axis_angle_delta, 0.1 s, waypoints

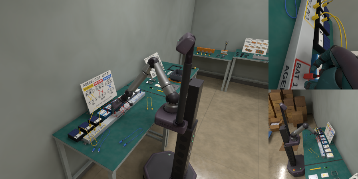R 555 151 67, 36 -11 -93, 35 94 2, 13, tips 15 27 124, 15 67 125, 6 43 73, -10 40 66, -21 39 59. Base. Camera -325 1212 1040, 47 -75 -47, -85 -53 0

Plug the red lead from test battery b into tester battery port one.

position: -2.3 0.9 2.6; gripper: 1.3; thumb: 0.0 0.0 0.0; index: 0.0 0.0 0.0; middle: 0.0 0.0 0.2; ring: 0.0 0.0 0.1; little: 0.0 0.0 -0.1
base: 0.0 0.0 0.0
